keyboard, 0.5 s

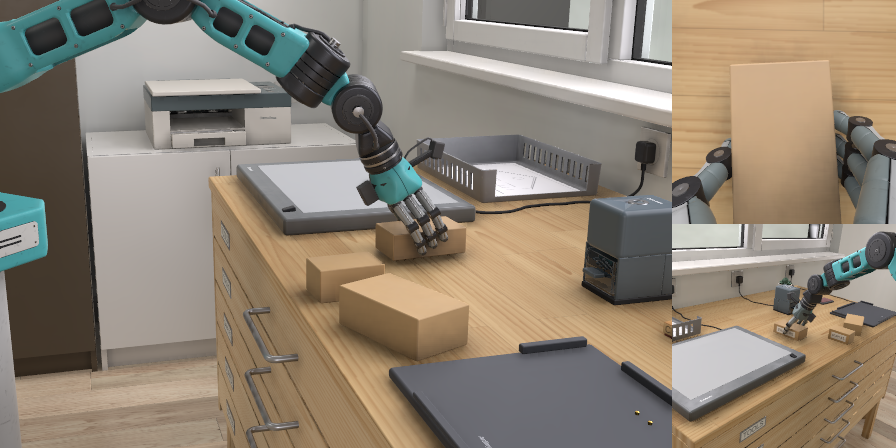R 128 369 1287, 44 89 14, 35 -3 -94, 65, tips 0 -40 122, 19 40 123, 0 39 123, -19 39 123. Camera 402, 0 27 96, 100 0 0

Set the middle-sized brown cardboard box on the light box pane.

> r54 x15
